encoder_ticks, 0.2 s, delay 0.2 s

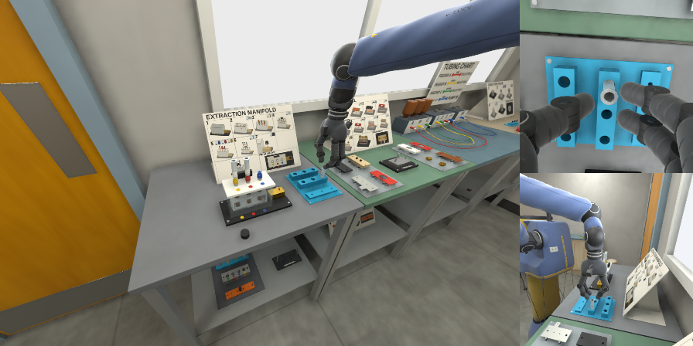R joints 136 36 -134 104 -68 31 -51, 758 -290 1006, 0 0 -100, -94 -35 0, 24, tips 0 -24 176, 15 23 178, -15 22 178. Torso joints 542. Base. Head -1 34. Camera 144 -8 1375, 82 -2 -57, -2 -100 0
3600,2460,519,3233,1272,2406,1468,24,0,-24,176,15,23,178,-15,22,178,542,0,0,2048,2033,2439

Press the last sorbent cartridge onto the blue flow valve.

3564,2478,553,3236,1250,2376,1465,22,0,-23,176,15,22,178,-15,21,178,542,0,0,2048,2034,2439
